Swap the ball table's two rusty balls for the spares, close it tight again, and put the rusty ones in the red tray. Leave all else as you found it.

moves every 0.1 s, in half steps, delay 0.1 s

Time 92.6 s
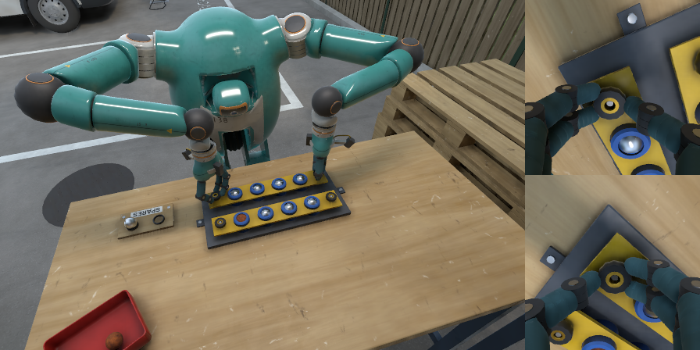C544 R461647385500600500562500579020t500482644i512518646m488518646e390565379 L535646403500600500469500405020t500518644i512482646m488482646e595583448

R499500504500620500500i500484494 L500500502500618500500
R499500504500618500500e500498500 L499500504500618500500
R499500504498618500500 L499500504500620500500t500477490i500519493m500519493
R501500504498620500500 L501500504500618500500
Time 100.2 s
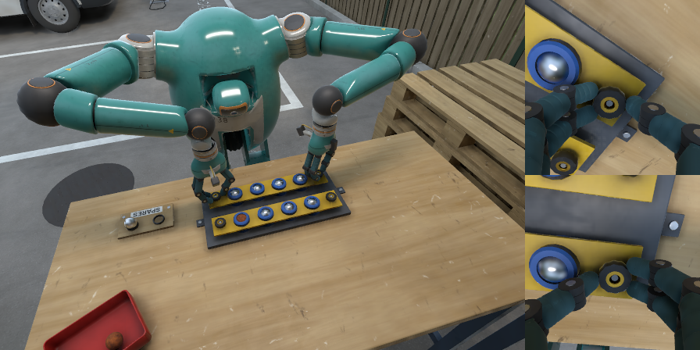C544 R462647386500600500408500460024t500479644i512521646m488520646e390567379 L536647404500600500572500569025t500521645i512479647m488479646e596577448

Lm500498500
R500500500500492500500i500500499m500500499 L500498500500490500500
R500496500500450500500 L500496500500450500500t500501500i500499500
R500492500500406500500e498490502 L500494500500406500500t500501500
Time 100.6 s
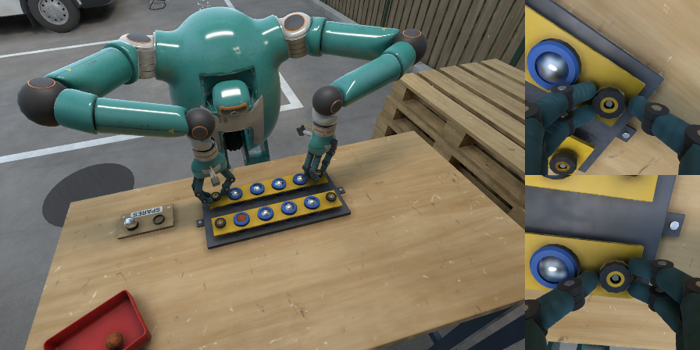C544 R462647386500600500411500454026t500479644i512522646m488521646e390567379 L536646404500600500568500574029t500523645i512477647m488477647e596577448

R498490502500384500500e497488504 L498492500500384500500t500501500i500499500
R498492502502380500500e496492501 L498492502500380500500t500501500
R498498502502380500500t500499500i500501500m500501500e496498501 L498496502500380500500
R498500500502380500500t500498501i500502501m500502501 L498500500500380500500
